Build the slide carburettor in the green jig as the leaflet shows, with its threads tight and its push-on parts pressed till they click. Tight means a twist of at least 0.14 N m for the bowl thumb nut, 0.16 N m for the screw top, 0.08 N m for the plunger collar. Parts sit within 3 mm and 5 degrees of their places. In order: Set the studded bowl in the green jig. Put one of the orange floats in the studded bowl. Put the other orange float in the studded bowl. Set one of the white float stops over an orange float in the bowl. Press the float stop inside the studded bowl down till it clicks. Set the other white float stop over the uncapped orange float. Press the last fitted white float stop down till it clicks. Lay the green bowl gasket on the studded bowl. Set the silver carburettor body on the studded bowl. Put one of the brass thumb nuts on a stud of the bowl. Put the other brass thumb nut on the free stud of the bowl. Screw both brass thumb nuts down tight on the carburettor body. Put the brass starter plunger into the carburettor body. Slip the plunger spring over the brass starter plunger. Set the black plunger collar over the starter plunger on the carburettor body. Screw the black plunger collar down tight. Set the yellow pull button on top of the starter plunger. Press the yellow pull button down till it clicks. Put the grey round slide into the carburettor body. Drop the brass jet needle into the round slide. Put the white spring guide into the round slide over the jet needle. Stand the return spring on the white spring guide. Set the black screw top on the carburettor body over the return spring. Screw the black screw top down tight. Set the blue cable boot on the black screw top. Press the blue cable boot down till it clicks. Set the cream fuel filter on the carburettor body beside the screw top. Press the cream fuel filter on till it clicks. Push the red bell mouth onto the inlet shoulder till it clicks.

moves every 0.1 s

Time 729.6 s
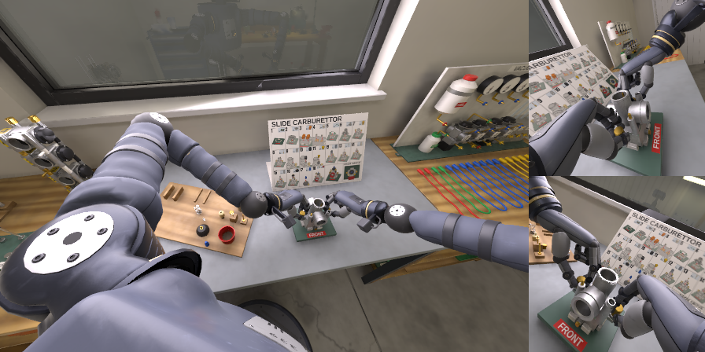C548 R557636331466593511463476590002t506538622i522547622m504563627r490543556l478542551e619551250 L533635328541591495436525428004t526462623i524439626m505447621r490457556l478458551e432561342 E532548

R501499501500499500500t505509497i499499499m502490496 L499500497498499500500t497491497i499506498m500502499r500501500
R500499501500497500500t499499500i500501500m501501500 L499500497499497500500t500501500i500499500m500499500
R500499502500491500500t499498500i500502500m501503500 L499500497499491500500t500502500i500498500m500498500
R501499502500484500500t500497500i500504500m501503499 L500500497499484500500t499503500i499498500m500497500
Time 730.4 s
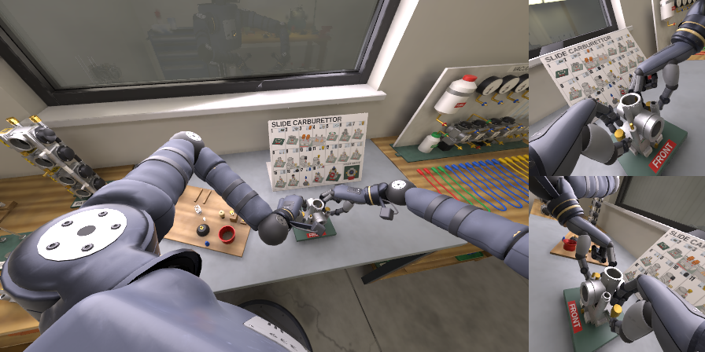C548 R558636332466593489418476552023t511528623i523564625m506569627r490541559l478540554e614565255 L533635328537591518489524404024t521472624i524432625m506434624r490459559l479460554e448575343 E532548

R499500502500467501500t505498501r500499503l500499503 L500501497500467501500t494502501i500501500m501497502l501502506
R498499500500485500500i501501501m500498499r500499505l501498503 L499500497500484501500t496501500r500501503
R498499498500496500500t501501500i501498501l501498503 Lr500500502l501500504
Lr500500502l500500502
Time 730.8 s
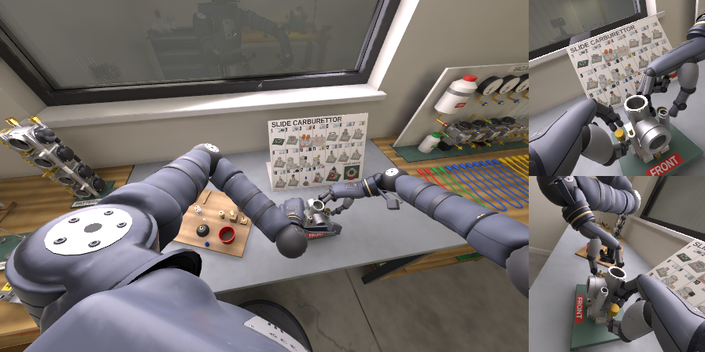C548 R558636332468593482409475534024t514528624i523566625m506566625r490540565l479538558e605568264 L533636327532591526510524403025t516473624i524433626m506433626r490460564l479461559e460583340 E532548

Ri501499500l500500501 Lr500500502
Ri501500500r500500501l500501501 Lt499500500
R498501499500498500500t501504500i501495500m500495500l500501502 L500500500500498500500t499496500i500505500m500506500r500500501
R498500500500493499500i500495500 L500500499501493500500
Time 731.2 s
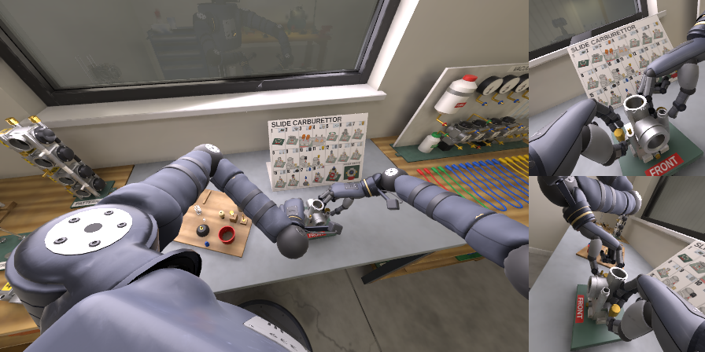C548 R558636332468593482409475532019t515530624i524563625m506564625r490540566l479539559e605569264 L533636327531591526512524404021t515471624i524435626m506436626r490460566l479461559e460583340 E532548

R499500500500488499500t500504500i500495500m500495500l500500501 L501500498500489500500i500506500m500506500e516507496
R500500501500486500500t500499500i500495500m500495500 L503501497499488500500t500497501i500506500m500506500e536479504
R500500501500491500500i500495500m500495500 L501500500500491500500t500497500i500501499m500501499e539460509
R500500500500499500500i500494500m500500499 L500498502501498500500t500496500i500501499
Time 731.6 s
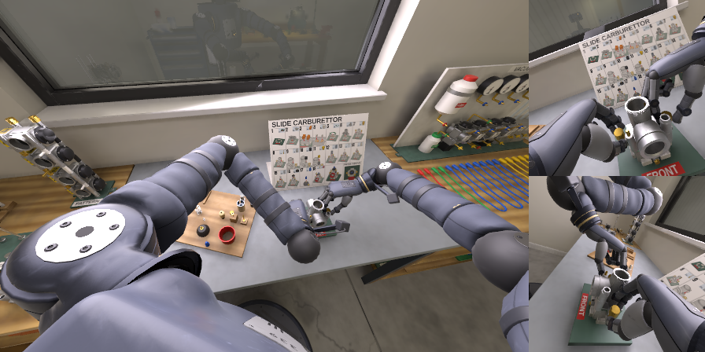C548 R557636332472593477405476518015t515529624i524558626m506559626r490540566l478539560e598570269 L533636327527591531525524406015t515469625i524439626m506439626r490460566l479461559e472577340 E532548

R501500498500504500500t500509498i499497499m500497498l500500499 L499499500500503500500t500498499i500503499m500503499
R501500499500506500500t502522493i497491495m499491495r500501498l501500498 L499499500500505500500t502485495i498510498m500509497r500500499l500500499e497493503
R500500500500512500500t503532487i496485493m499484493r500500497l501500497 L498499501500512501500t503473489i497517495m499516494r500500497l501500497e491486506
R501500499500522500500t504533485i497483492m499483491 L498500501500523501500t504465483i496519492m499518491e474485508
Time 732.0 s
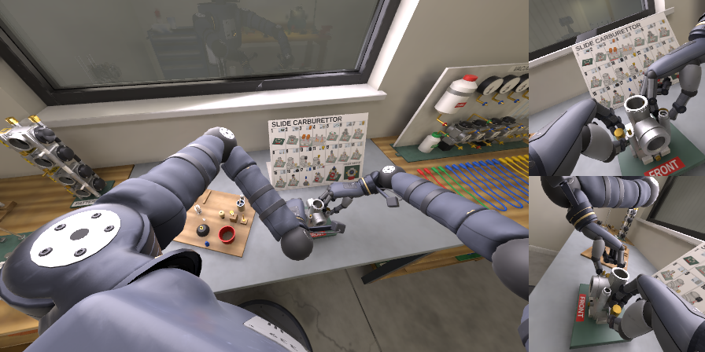C548 R557636332469593481408476532010t514533623i523556625m506559625r491540564l479539558e602569266 L533636327531591527512524404011t516467624i524440626m506442625r490460564l479461558e471572342 E532548

R501499497500529500500t505531486r500500497l501500497 L498500501500530500500t503466484i497519492m499516492r500500497e453490508
R501499497500532500500m498481490r500500497 L498499501500532499500r500500497l501500497e443494504
R499499498501532500500i495490495l501500498 L499499501500532499500t500467484m500513493
R500499498501532500500t509526489i496495498r499500497l500500498 L499499502500532500500r500500497
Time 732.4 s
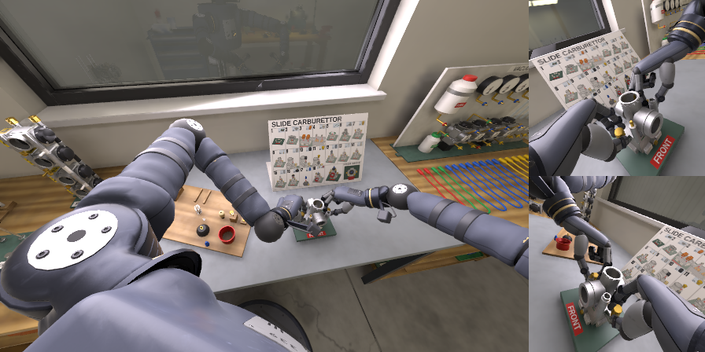C548 R558636331465594497431477569006t509535622i523550622m509562626r491540561l480539555e616564253 L533636328540591510468524408007t521465624i525440626m505446623r490460561l480461555e451567345 E532548

R500499499501532501500t511528488i497495498m496478488l500500498 L500499502500532500500t497468484m501511495r500500497l500500498e450484496
R499499499500532501500t514529487i499494498m496476487r500500497l500500498 L500499501499532500500t494467484i495519492m500509497
R500499500500524500500t516529487m496476486r500501498l500501498 L499499500499524499500t496468485i495518493m499510496r500499498l500499498
R501499501501512500500t518529487i499496498m495475486r500501498 L499499498499512499500e484497496
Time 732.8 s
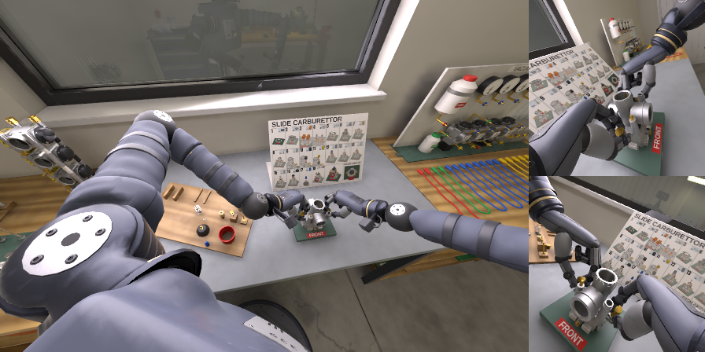C548 R558636331466593510462476589004t507536622i523548623m506562626r490540558l479540552e620553249 L533636328541591495437525427004t526464624i524440626m505449621r491460558l479460552e434560343 E532548

Rt518528487i498494496 L500499497
Rt518528488i497492495m500477487r500501499l500501499 Lt492470485i497521491m500507497r499499499l500499499
hold
Rt520528488r500502499l500501499
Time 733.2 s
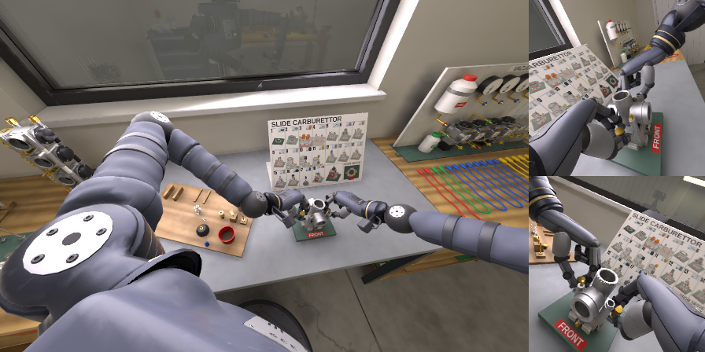C548 R557636331466593511463476589004t506536622i522549622m503562626r490541557l478541551e620553250 L533636328541591495436525428004t526463623i525440626m505449621r490459557l479459551e432561342 E532548

Lt491470485r500499499l500499499
R501499502500500500500t511516495i499496498m501486494 Lt494483493i497511496m500504499
R502499502500499500500t490500499i501501501m501500500r500499500 L499499497499498500500t499498500i499501500m500501500r500500501l500501500
R503499502500495500500t489496500i501502501m500503501 L500499497499494500500t500501500i500499500m500499500r500501501l500501501
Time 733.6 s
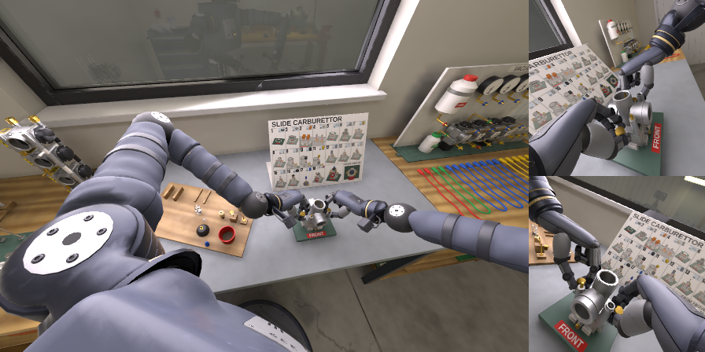C548 R557636331465593510461476589004t518537623i522549622m503561626r490542556l478541551e620553250 L533635328541591496437524426006t527464624i526438627m505448622r490459557l478459551e433561342 E532548

R503499502500488500500t489495499i500503500m500504500 L500500497499488500500t500502500i500498500m500498500
R503501502500479499500t490496499i500504500m500504500 L501500497500480500500t499503499i500498499m500497499
R503501503500468499500t496495499i501509500m501505499r500499502l500499501 L502500497500468500500t497507500i499495499m500492501r500500501l501500501e537527503
R502500504500461500500t502495501i501512502m502503499r500499506l500498505 L502500496499460500500t493507501i499495499m501487503r500502503l501502503e552533501
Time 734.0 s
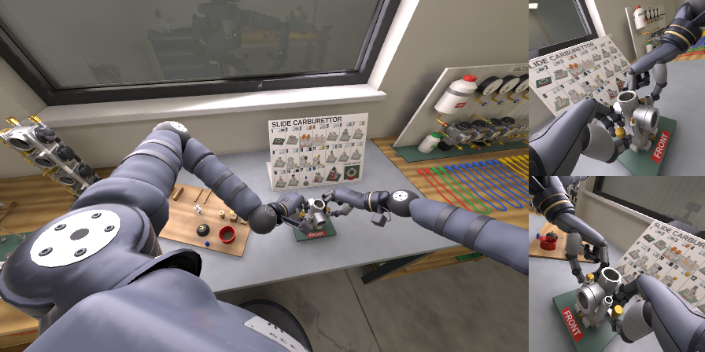C548 R558636331465594500438477575014t507531622i523554623m503566626r491541557l478541551e619562250 L533636328540591507460524412013t526468623i526435626m505444621r490459558l478460552e441568343 E532548

R501500504500458501500t506496502i501514503m502500500r500500505 L502500496500457500500t492506501i498497500m501486504r500501506l501501505e559538495
R500500503500461501500t506498502i500511503m502498500r500500503 L501501497500460500500t493503501i499500500e554536490
R498500501500475501500t504500501i500504501r500500502l501500502 L500501497500475500500t495501500m501498501l500500503
Lr500500502l500500502
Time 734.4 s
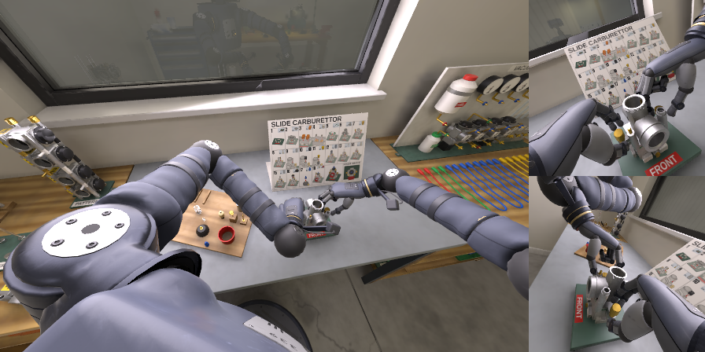C548 R558636332468593483410476535024t513527624i523567626m506566626r491540562l478539556e606569262 L533636327533591525507524403027t517474625i524432626m506431625r490460563l479461557e460581340 E532548

Rt501500500i501500500r499500502l500500502 L499499499501497500500m500502500r500500502l500500502
Rt501500500r499500502l500500502 Lt499500500
Lr500499502l500500502
Rr500500502l500500502 L500500500500501501500
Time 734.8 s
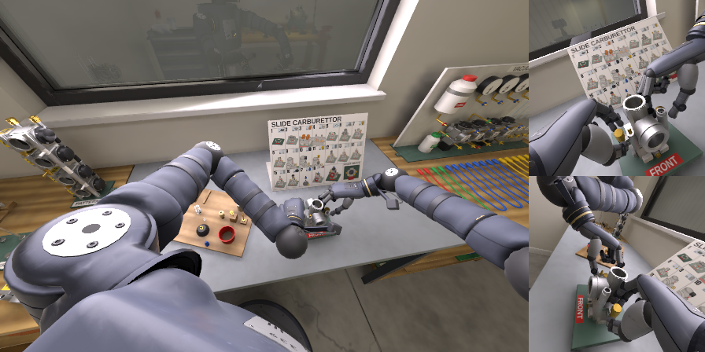C548 R558636332468593482409476534023t515528624i523565625m506566626r490540564l478539558e605569263 L533636327532591526510524404025t515473624i524433626m506433625r490460566l478461559e461582341 E532548

R499499500500502500500r500500502 L499499500500503500500
R498498500500505500500 L499498500500505500500
R498497500500508500500i501502501 L499498500500507500500
R499496500500510500500i501503501l501500500 L499497500500510500500
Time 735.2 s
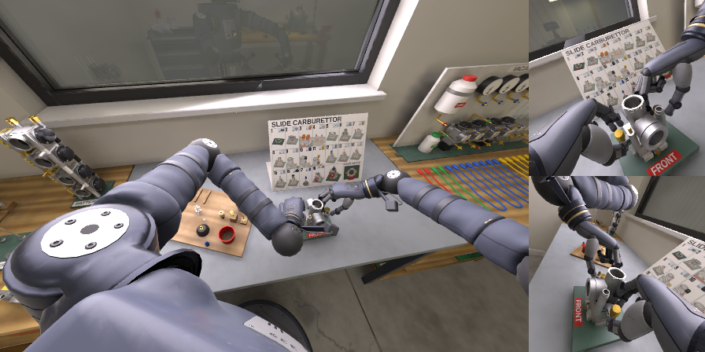C548 R557635332467593485412476541023t515528624i524565625m506566626r490540566l478539560e608569261 L533635327534591523501524403025t515473624i524433626m506433625r490459566l478461560e459580341 E532548

R499493501500512500500 L498494501500512500500
R499490500500513500500 L498491500500513500500
R499487499501513500500 L498488500500513500500
R500486498501512500500 L499486501500512500500
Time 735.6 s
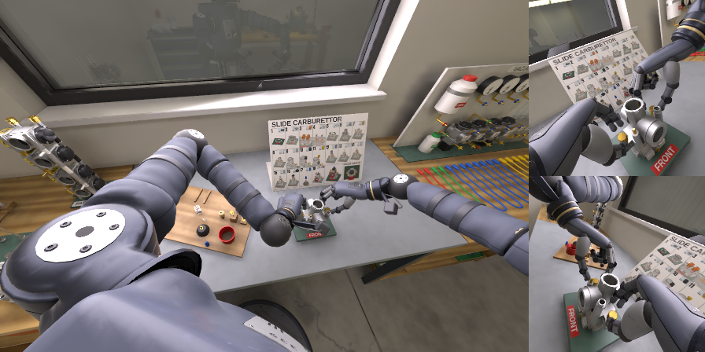C548 R557632332465593490420476555024t515528624i524566626m506566626r490540566l479539560e614565255 L533632327537591518485525404025t515473624i524433626m506433625r490459566l478461560e451574343 E532548

R500488499500510500500 L500488501500510500500e485482504
R500491499500508500500i500501500 L500491501499508500500
R500495500i500500499 L500495500
Ri499499499
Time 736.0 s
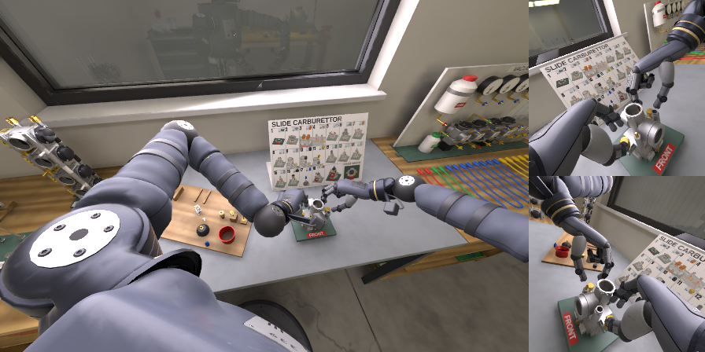C548 R557627332464593495427475564024t515528624i524567625m506566626r490540566l479539560e618561252 L533628327539591513474524406025t515473624i524433626m506433625r490459566l478461560e446568344 E532548

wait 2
Ri500499500
hold
R501500500
R501501501 L500500499
hold
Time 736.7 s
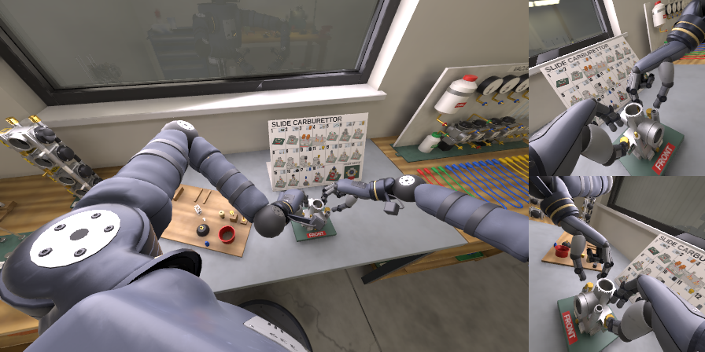C548 R557628332464593495427475564023t515528624i524566625m506566626r490540566l479539560e617561252 L533628327539591513474524406025t515473624i524433626m506433625r490459566l478461560e446568344 E532548

R500500500
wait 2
Lt499502500i499498500m500501499
Lt499510502i498488502m499511492
Lt499524502i496474502m499521475
Lt500533499i494468498m500521461
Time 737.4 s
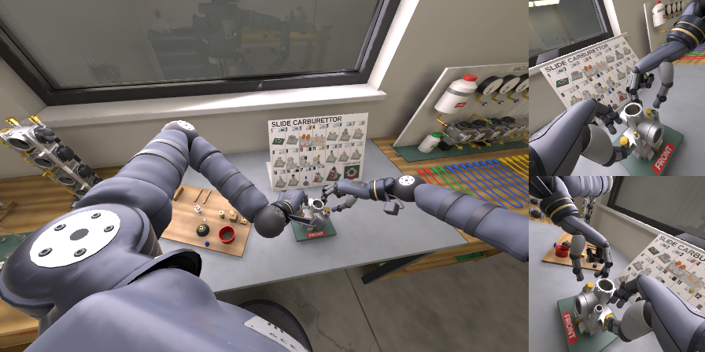C548 R557628332464593495427475564023t515528624i524566625m506566626r490540566l479539560e617561252 L533628327539591513475524406036t514483626i522420628m505445615r490459566l478461560e446568344 E532548

Lt501529497i494475496m501511464
Li495486496m501504477
hold
Lm500500494
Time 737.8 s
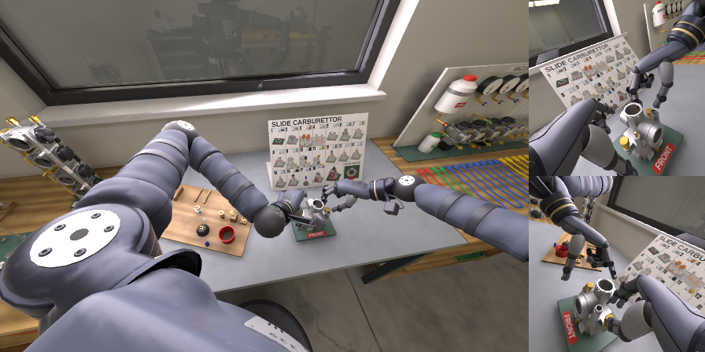C548 R557628332464593495427475564023t515528624i524566625m506566626r490540566l479539560e617561252 L533628327539591513475524406071t515511623i516394624m506457578r490459566l478461560e446568344 E532548

Lt500498500i500501500
R500495500 L500496500t500487501i500509502
R500487500 L499490500t500484500i500511502
R503481500500501500500 L498486502501501500500t500485496i500516497
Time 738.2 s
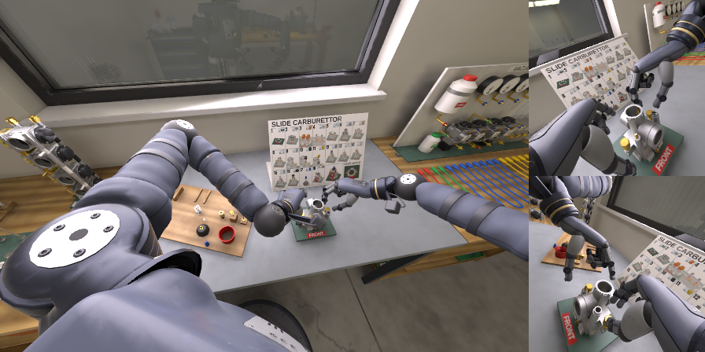C548 R557625332464593495427475564023t515528624i524566625m506566626r490540566l479539560e618559252 L533626327539591513475524406057t515501624i515402625m506457575r490459566l478461560e446567344 E532548

R507480499501502500500 L496485504501502500500t500488489i500512493
R509485499503506501500 L493486508500503501500t501488484i500512486
R508494498506511502500 L490488511500504502500t501490486i501511485e479480499
R508501497508514502500 L487493515500507503500t501488492i501511490e471481495
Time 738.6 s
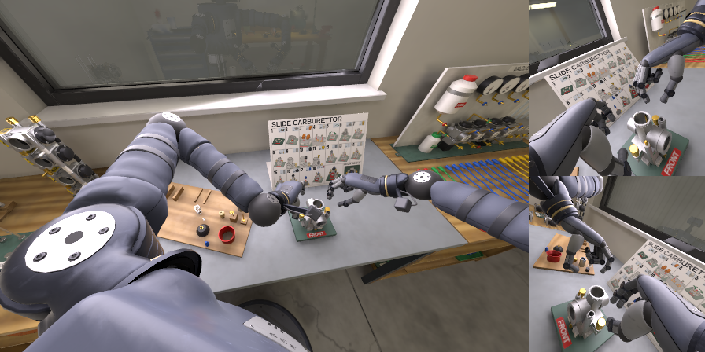C548 R561619332463593502433472569023t515528624i524566625m506566626r490540566l479539560e622556247 L530620330538592512470524408031t517485609i516420612m506457575r490459566l478461560e439561344 E532548

R509503497509515502500 L484500519501510504500t500490497i501510495e461485491
R511504498509515503500 L480505523501512505500t501488499i501510499e457486487
R511506498509515503500 L478506526501512505500i501511500e457485485
R513507498509516503500 L477507525500512505500i501505500e460487483
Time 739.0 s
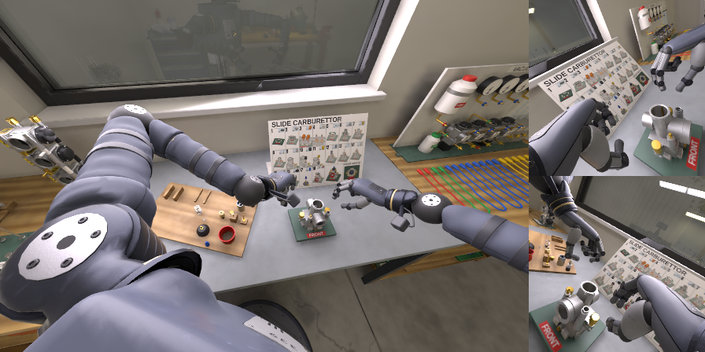C548 R565621332462590523451460577023t515528624i524566625m506566626r490540566l479539560e627560237 L522622339533594507454523414012t517472606i517433608m506457575r490459566l478461560e422555339 E532548

R513506498509516503500 L477508523501512505500t500498500i500504500e467490483
R513506498509515502500 L477508519501512505500t499504499i500504498m500500499r500500499l501500499
R512507498509515502500 L476507515501513505500t500492496i502515493m500500497r500500497l501500498
R512507498509516503500 L475507509501513505500t500498500i500501500m500499500r500501500l501500500e474498481
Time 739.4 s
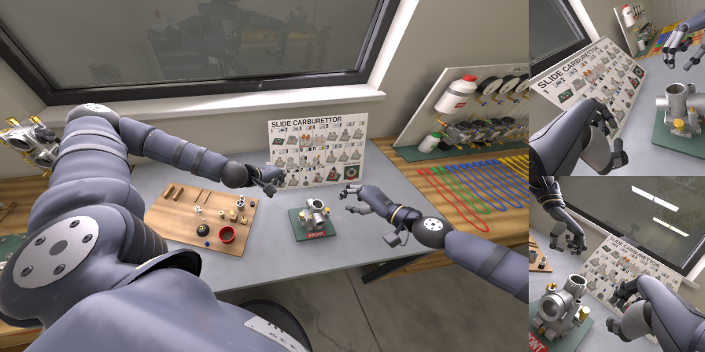C548 R571624332467584543471448580023t515528624i524566625m506566626r490540566l479539560e629567227 L512625348527596503438519424007t517471605i518440606m506457573r490459565l479461559e409551332 E532548

R512507498509516503500 L474508501502512505500t501490497i501508497m500500499r500500499l500500499e474504479
R512507498509515502500 L474508493503512505500t500502502i499493504m500500502r500500501l500500501e474506478
R510507498509515502500 L474508488503512504500t500503502i499495502
R509507498509515503500 L473508484503512504500r500500501
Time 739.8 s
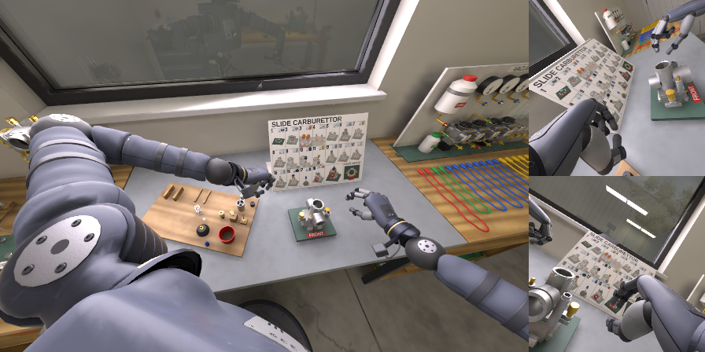C548 R576626332475576560491437577023t515528624i524566625m506566626r490540566l479539560e627580219 L500628346520598502424517437003t518466605i518440607m506457574r490460565l479461559e398553323 E532548

R507508499508515503500e491525490 L473508481503513504500
R506514499506511502500e490522494 L473508480503513505500
R506522500e490521495 L474508481503512505500
R506525500501502500500e491518496 L478508483503511504500
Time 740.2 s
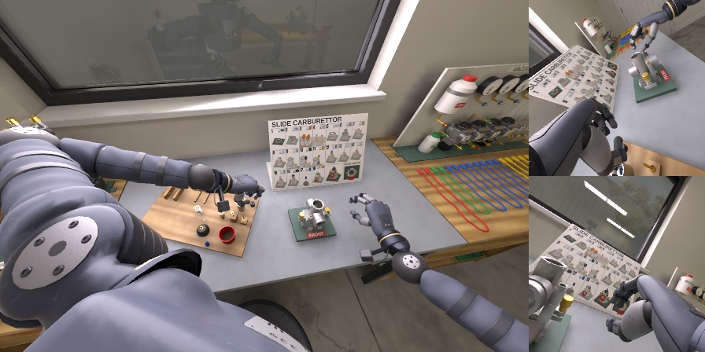C548 R580632332483570569505430572023t515528624i524566625m506566626r490540566l479539560e623590215 L489632338515599503413514453006t517468607i518437608m506457574r490460566l479461559e389553312 E532548

R503521500 L483509487502509503500
R500512500 L487510491501506502500
R500505500 L490511494501504502500
L494511495
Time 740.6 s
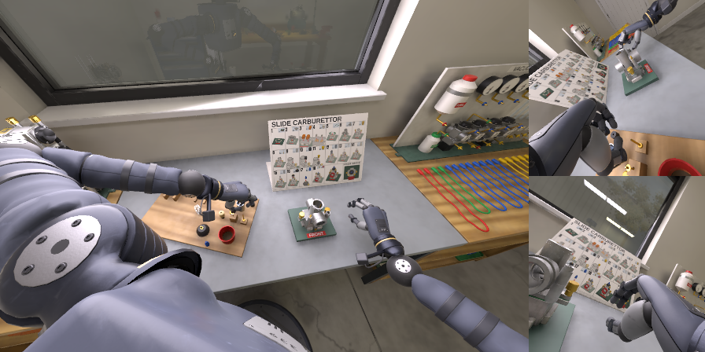C548 R580638332484570570505430571023t515528624i524566625m506566626r490540566l479539560e621594215 L483635334512599504409513461007t517469607i518437608m506457574r490460566l479461559e385554307 E532548

L497511497
L499509498
hold
L500501500
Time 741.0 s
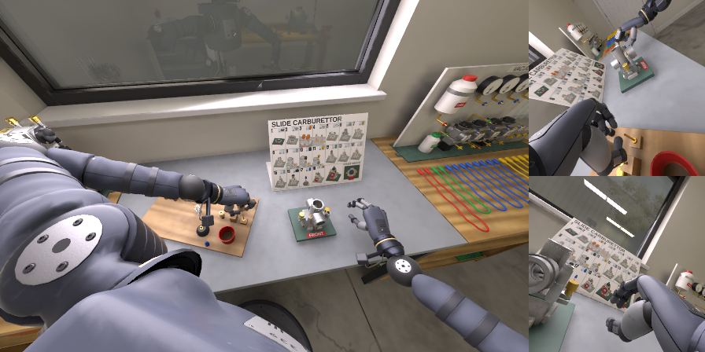C548 R580638332484570570505430571023t515528624i524566625m506566626r490540566l479539560e621594215 L482639333511599505408512463007t517469607i518437608m506457574r490460566l479461559e386554308 E532548

hold
hold
L500503498500501500500
L502508495
L502511495
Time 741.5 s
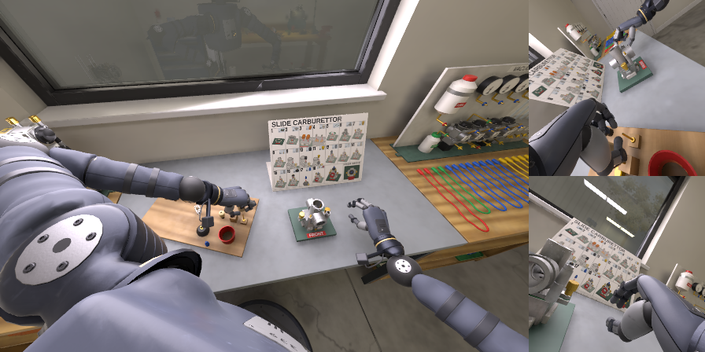C548 R580638332484570570505430571023t515528624i524566625m506566626r490540566l479539560e621594215 L482640332511599505408512463007t517469607i518437608m506457574r490460566l479461559e387554309 E532548

L501511497
L500509499
hold
hold
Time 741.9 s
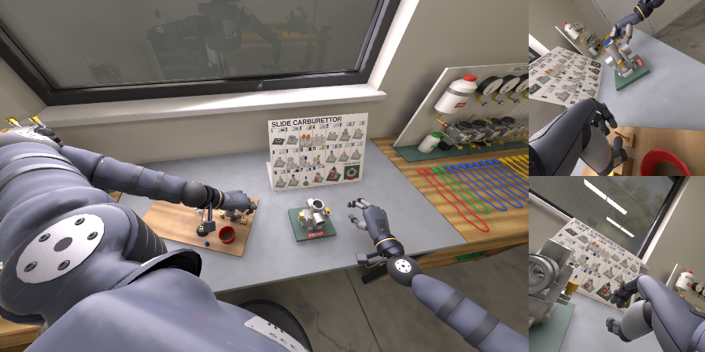C548 R580638332484570570505430571023t515528624i524566625m506566626r490540566l479539560e621594215 L482644331511599505408512463007t517469607i518437608m506457574r490460566l479461559e389554312 E532548

Lt500499500i500501500
Lt500495500i500505500
hold
Li501505500
Li501505500
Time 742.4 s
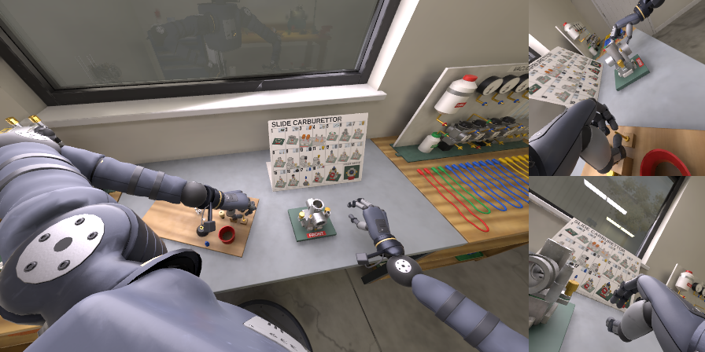C548 R580638332484570570505430571023t515528624i524566625m506566626r490540566l479539560e621594215 L482644331511599505408512463000t518464607i518442608m506457574r490460566l479461559e389554312 E532548

Lt500499500i501505500
Lt500499500i500505500
Lt500498500i500504500
Lt500501499i500501499
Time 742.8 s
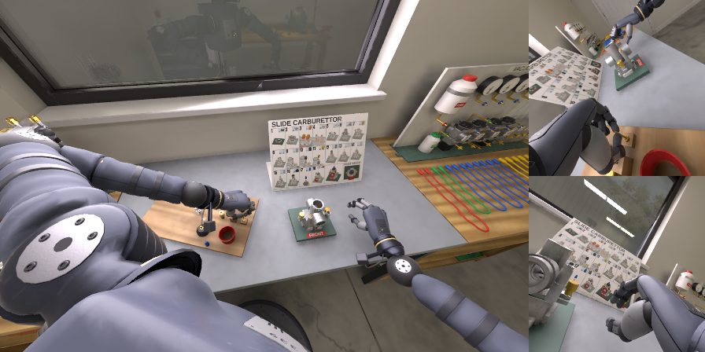C548 R580638332484570570505430571023t515528624i524566625m506566626r490540566l479539560e621594215 L482644331511599505408512463000t517463607i519446608m506457574r490460566l479461559e389554312 E532548

Lt500499498i500502498m500500498r500500499l500500499
Lm500500497r500500497l500500498
Lt500497499i500503499m500500497l500500497
Lm500500497r500500497
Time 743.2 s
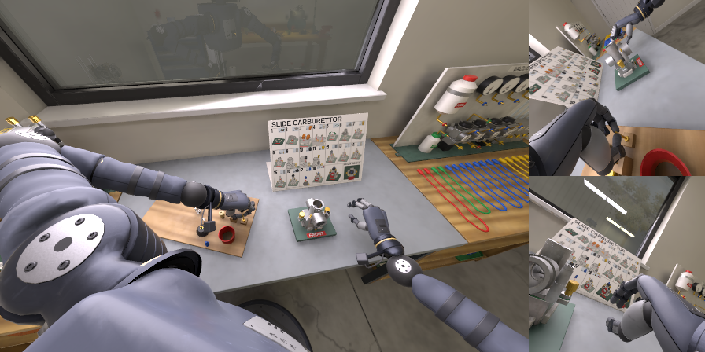C548 R580638332484570570505430571023t515528624i524566625m506566626r490540566l479539560e621594215 L482644331511599505408512463000t517463606i519447607m506457572r490460564l479461558e389554312 E532548

Lm500500497l500499498
Lr500499498
Lt501498499l500499499
L500497500
L500493500
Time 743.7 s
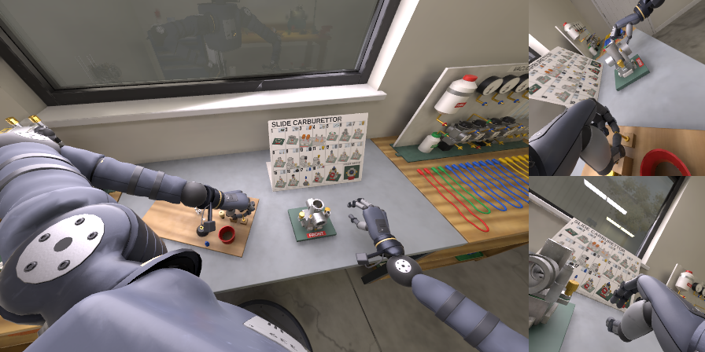C548 R580638332484570570505430571023t515528624i524566625m506566626r490540566l479539560e621594215 L482644331511599505408512463000t518463606i519448608m506457569r490459561l478460555e388554311 E532548

L500489500
L501486500
L502480501
L505474504
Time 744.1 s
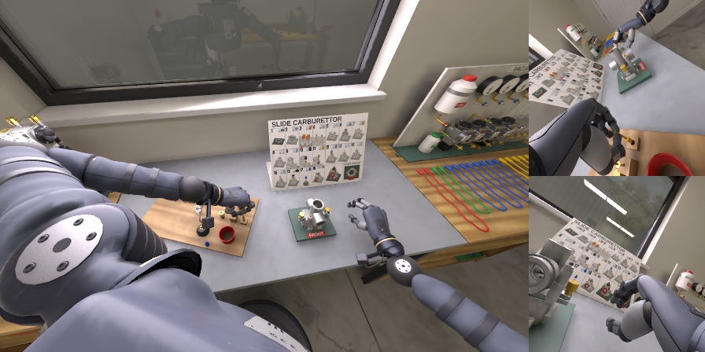C548 R580638332484570570505430571023t515528624i524566625m506566626r490540566l479539560e621594215 L482638331511599505408512463000t518463606i519448608m506457569r490459561l478460555e386554307 E532548

L513473512500497500500
L525477521500494500500
L534482530500492500500
Re500500500 L539485535500491500500e532500540
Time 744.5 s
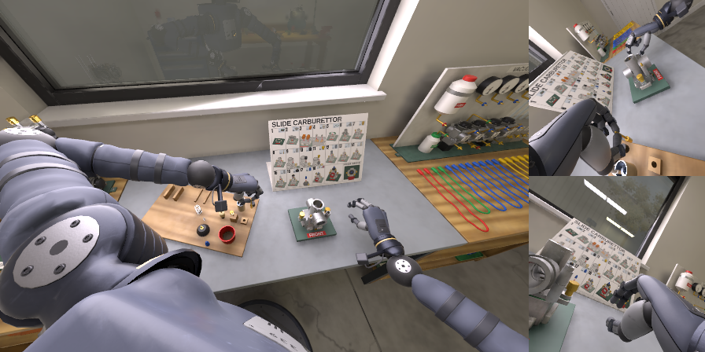C548 R580638332484570570505430571023t515528624i524566625m506566626r490540566l479539560e621594215 L492628340511599505411512457000t518463606i519448608m506457569r490459561l478460555e391553315 E532548

L541486536500490500500
L541486535500490500500
L543484533501490500500
L546484527501489500500
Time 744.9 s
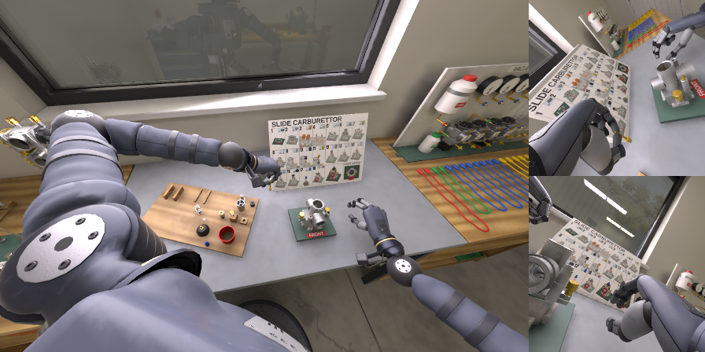C548 R580638332484570570505430571023t515528624i524566625m506566626r490540566l479539560e621594215 L509622354510599507418512444000t518463606i519448608m506457569r490459561l478460555e408553331 E532548

L548484512500488500500
L549483494500488500500e550497526
L546483477501489500500e552497522
L541484466501490500500e551497518
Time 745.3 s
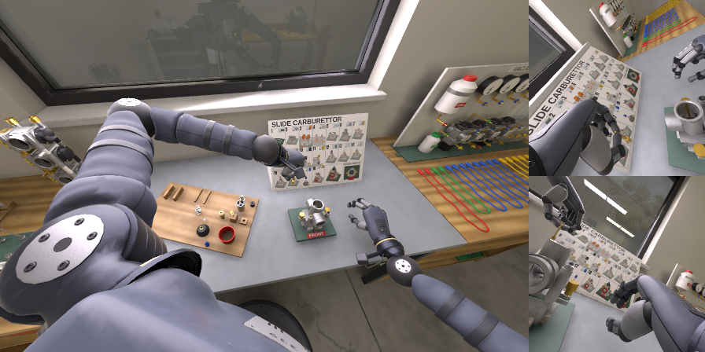C548 R580638332484570570505430571023t515528624i524566625m506566626r490540566l479539560e621594214 L527616355509599508427511432000t518463606i519448608m506457569r490459561l478460555e429552342 E532548

L537486460501490500500e554500514
L535485459501490500500e558498511
L535487459500490500500e563499506
L534489460500490500500e565498501
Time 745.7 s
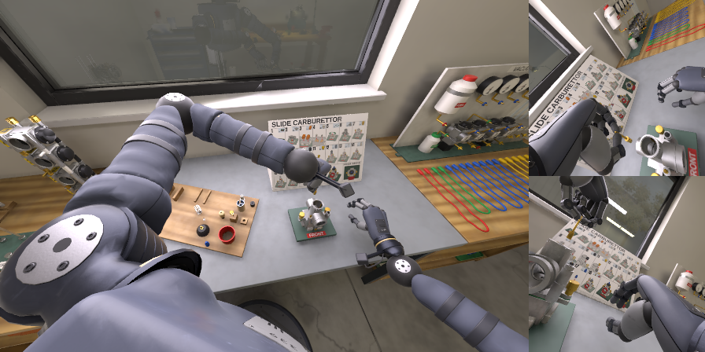C548 R580638332484570570505430571023t515528624i524566625m506566626r490540566l479539560e621594215 L543610339507599510438512423000t518463606i519448608m506457569r490459561l478460555e453552347 E532548

L528499467500492500500
L519513477500495500500
L509521488
L502520496
